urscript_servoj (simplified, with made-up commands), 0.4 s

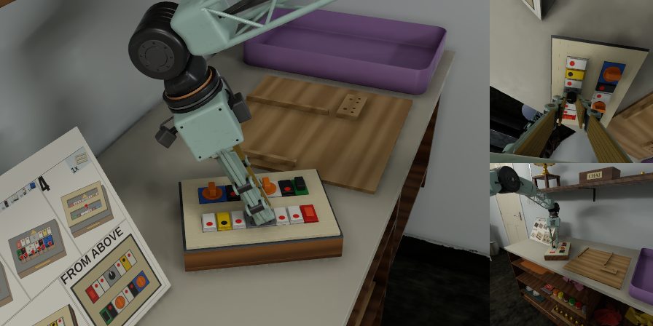R joints -11 71 48 -8 84 -18, 958 133 83, -34 -21 -92, 52 -85 0, 25. Torso joints 175. Base. Camera 614 936 758, 35 -75 -56, -91 -41 -1
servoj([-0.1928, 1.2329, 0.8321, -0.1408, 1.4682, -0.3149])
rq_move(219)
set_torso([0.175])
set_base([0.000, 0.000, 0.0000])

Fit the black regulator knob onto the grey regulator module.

servoj([-0.1928, 1.2343, 0.8309, -0.1408, 1.4685, -0.3151])
rq_move(197)
